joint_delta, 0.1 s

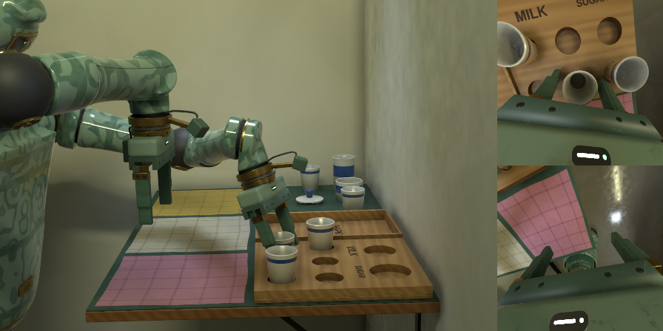R joints 131 32 -101 112 -100 103 -134, 457 -106 167, 0 0 -100, 0 -100 0, 110. L joints 88 12 -67 78 89 -108 74, 651 28 55, 34 -10 -94, -32 -95 -1, 70. Torso joints 195. Base. Camera 773 -1188 467, -14 97 -21, 99 14 -4

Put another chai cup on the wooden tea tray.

L510504502510516485512500 B500500500
